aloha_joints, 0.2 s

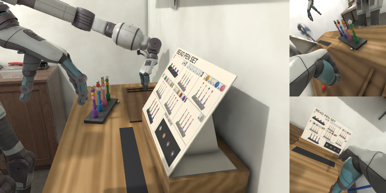R joints 67 85 -75 136 -136 60 -118, 489 -349 289, 0 0 -100, 100 0 0, 119, tips 21 -14 152, 30 130 154, 6 130 155. L joints 68 41 -78 50 115 -78 -107, 709 365 60, 1 0 -100, 27 96 1, 0, tips 21 -49 153, 25 -65 155, 9 -55 86. Torso joints 566. Base. Camera 720 -845 482, -1 93 -37, 100 1 -1
[1.190, 0.711, -1.353, 0.870, 2.004, -1.369, -1.875, 0.00, 0.021, -0.049, 0.153, 0.025, -0.065, 0.155, 0.009, -0.055, 0.086, 1.162, 1.490, -1.306, 2.370, -2.366, 1.052, -2.053, 1.00, 0.021, -0.014, 0.152, 0.030, 0.130, 0.154, 0.006, 0.130, 0.155, 0.566, 0.000, 0.000, 0.000]

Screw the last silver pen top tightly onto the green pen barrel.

[1.190, 0.723, -1.349, 0.894, 2.005, -1.371, -1.861, 0.00, 0.021, -0.052, 0.152, 0.026, -0.062, 0.154, 0.009, -0.055, 0.086, 1.163, 1.489, -1.305, 2.368, -2.364, 1.053, -2.054, 1.00, 0.021, -0.014, 0.152, 0.030, 0.130, 0.154, 0.006, 0.130, 0.155, 0.566, 0.000, 0.000, 0.000]
